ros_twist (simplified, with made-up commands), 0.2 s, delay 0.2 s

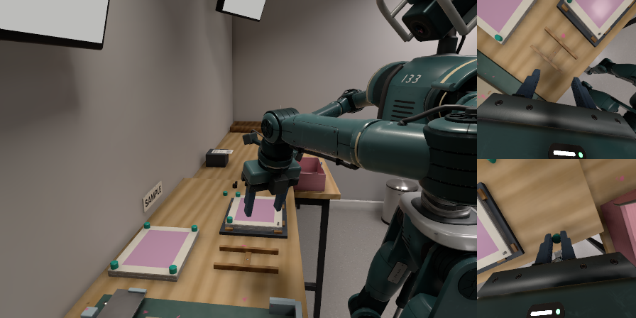R 389 -351 74, 30 -7 -95, -22 -97 0, 17. L 442 195 182, 16 -31 -94, -88 -48 1, 62. Base. Camera 417 831 482, 12 -95 -28, -99 -13 0

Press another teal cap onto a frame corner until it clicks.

right_twist: {linear: {x: 0.022, y: 0.202, z: 0.011}, angular: {x: 0.04, y: 0.01, z: 0.69}}
right_gripper: {position: 0.000}
left_twist: {linear: {x: 0.000, y: 0.000, z: 0.000}, angular: {x: 0.00, y: 0.00, z: 0.00}}
left_gripper: {position: 0.062}
cmd_vel: {linear: {x: 0.000, y: 0.000}, angular: {z: 0.00}}
